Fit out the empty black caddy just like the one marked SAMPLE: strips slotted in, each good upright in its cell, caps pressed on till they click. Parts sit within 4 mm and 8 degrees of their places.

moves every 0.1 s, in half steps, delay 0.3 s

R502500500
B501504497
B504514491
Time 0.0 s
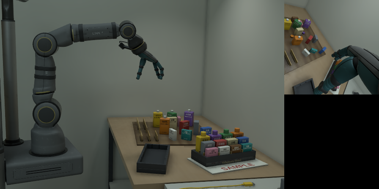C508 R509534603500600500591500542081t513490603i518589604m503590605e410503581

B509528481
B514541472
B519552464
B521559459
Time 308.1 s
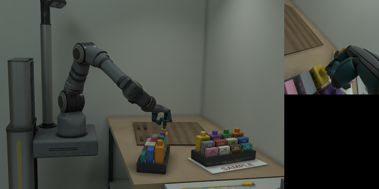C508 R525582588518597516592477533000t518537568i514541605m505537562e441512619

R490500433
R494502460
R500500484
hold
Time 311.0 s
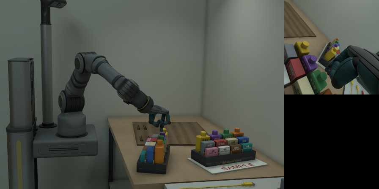C508 R521579561518597516592478533000t518536568i515538604m505537562e445522604

R502508500
R502518500
R502526500
R502528502
R500528502
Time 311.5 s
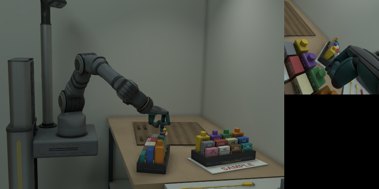C508 R521579561518597516592477533000t518537568i515540605m505537562e445523604

R500528502
R500532500i499501500
R500538500
Ri499501500
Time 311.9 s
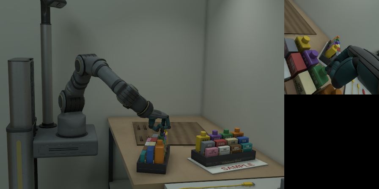C508 R521582561519597516592477533000t518537568i515540605m505537562e446523603

R500534500i499500500
R502522500i500501500
R502510500
R502494500
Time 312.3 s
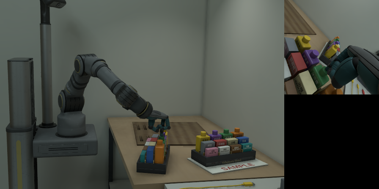C508 R521583561520597516591476533000t518537568i515540604m505537562e446523603

R499480496i500501500
R496472474i500501500
R493470449i500501500
R487484427500502500500i500501500
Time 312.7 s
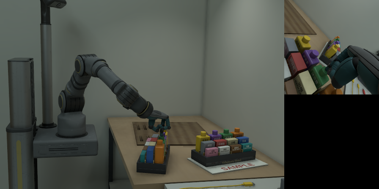C508 R521582561518597516592477533000t518537568i515538604m505537562e446523604

R487496423i499500500
R492502447i499500500
R498502474i500501501
Ri500502501
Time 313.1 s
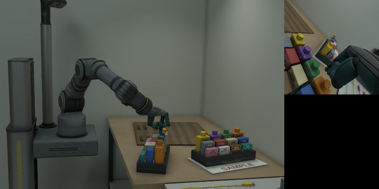C508 R519578551518597516592477532000t518536568i515537604m505537562e447530598

R500500500i500503501
hold
hold
R500508502
R500516502
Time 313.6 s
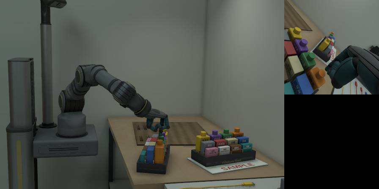C508 R519579547518597516592477532000t518537568i515539604m505537562e447533595

R500526502
R502528502
R502528502
R502526502
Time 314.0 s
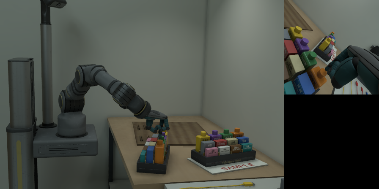C508 R518581547518597516592477532000t518537568i515539604m505537562e447533595

R500532500
R500536500i499502501
R502536500
R502534500
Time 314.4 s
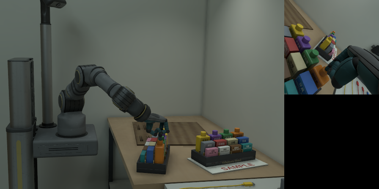C508 R519583547519597516592476532000t518537568i515539604m505537562e447534595

R504524499
R504510499
R504496499
R502482500
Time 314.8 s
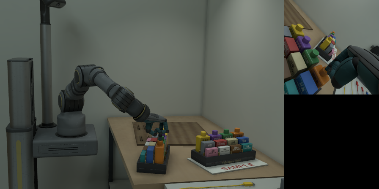C508 R518583547520597516591476532000t518537568i514540605m505537562e447534595

R502476500
R500474500
R500484502i500499500
hold
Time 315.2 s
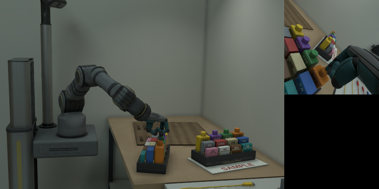C508 R519581547519597516592477532000t518537568i514541605m505537562e447533595

hold
hold
R491480509
R481460521
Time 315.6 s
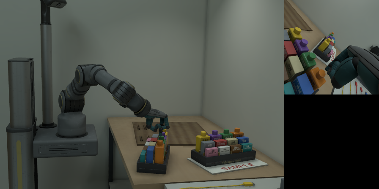C508 R518579547518597516592477532000t518537568i515540604m505537562e447533596

R465440537
R453434549
R445438556
R445448556
R463468540
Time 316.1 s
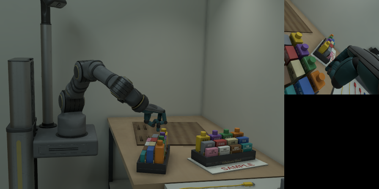C508 R515572551519597516592477532000t518537568i515539604m505537562e443524601

R481484521500498502500
hold
hold
R502500502
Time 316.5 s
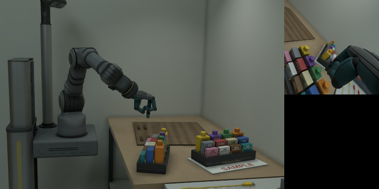C508 R506564559519597515592477532000t518537568i515539604m505537562e438515609

hold
hold
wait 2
R502500502
hold
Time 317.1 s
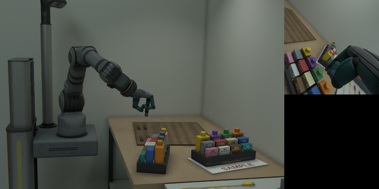C508 R506564560518597516592478533000t518537568i515539604m505537562e438515609

hold
R502500500t500501502i500503501m500500501
Rt499499515i499515504m500501510
Rt497484532i500531504m499511529
Rt496464534i501538501m498537540
Rt496456520i504534497m499549531
Ri504523496m500537513
Rt499483498m500522501
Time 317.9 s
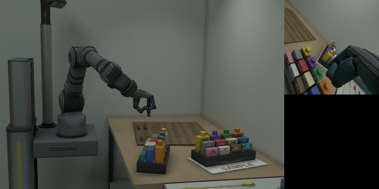C508 R506564560518597516592478533007t516531591i514560608m504541583e438516609

Rt500493498m500510499
hold
Rm500502500
Rt500499500
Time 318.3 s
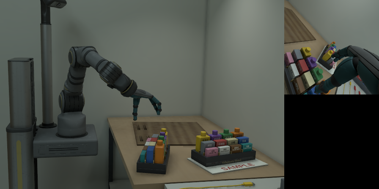C508 R506564560518597516592478533081t513493604i518588605m504584606e438516609

hold
hold
hold
hold
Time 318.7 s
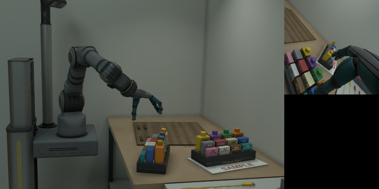C508 R506564560518597516592478533081t513489603i518589604m503590605e438516609

hold
hold
hold
hold
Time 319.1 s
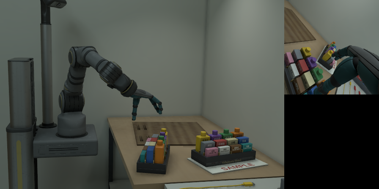C508 R506564560518597516592478533081t513489603i518589604m503590605e438516609

hold
hold
hold
hold
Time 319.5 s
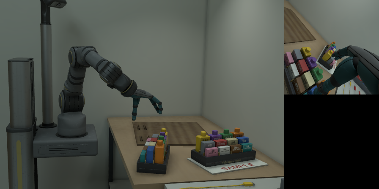C508 R506564560518597516592478533081t513489603i518589604m503590605e438516609

done
